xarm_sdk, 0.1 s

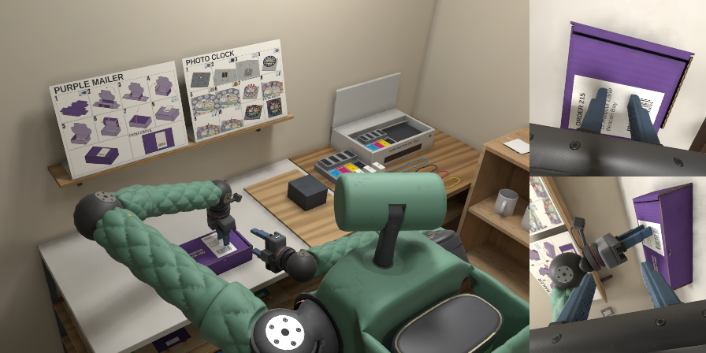R 593 -63 184, 98 9 -20, -21 7 -98, 60. L 765 -52 78, 3 -12 -99, -100 -1 -3, 28. Base. Camera -456 706 1285, 67 -50 -55, -58 -81 4
right.set_servo_cartesian([593.0, -63.5, 184.2, -101.6, 5.0, -85.9])
right.set_gripper_position(462)
left.set_servo_cartesian([764.6, -51.8, 78.3, -178.1, -6.7, -89.6])
left.set_gripper_position(216)
base.move(0.0, 0.0, 0.0)

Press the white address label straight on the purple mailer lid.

right.set_servo_cartesian([593.8, -64.5, 184.5, -101.7, 5.0, -85.9])
left.set_servo_cartesian([764.7, -21.4, 83.7, -178.1, -6.7, -89.6])
base.move(0.0, 0.1, 0.0)
